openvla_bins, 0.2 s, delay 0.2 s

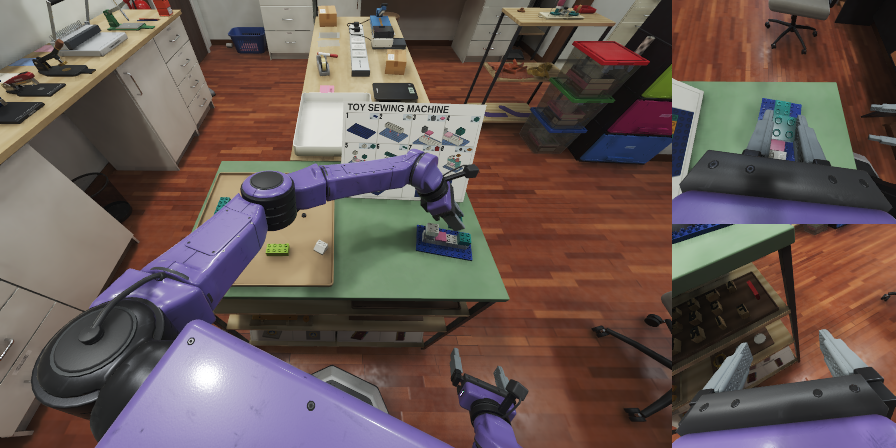R 351 351 627, 32 -27 91, 92 32 -23, 94. L 326 -10 674, 67 55 50, -22 79 -58, 31. Base. Head 23 54. Camera 1432, 0 -59 -81

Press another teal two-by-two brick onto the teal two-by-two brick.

128 128 128 128 128 128 255 128 128 129 128 128 128 1 128 128 128 128 128
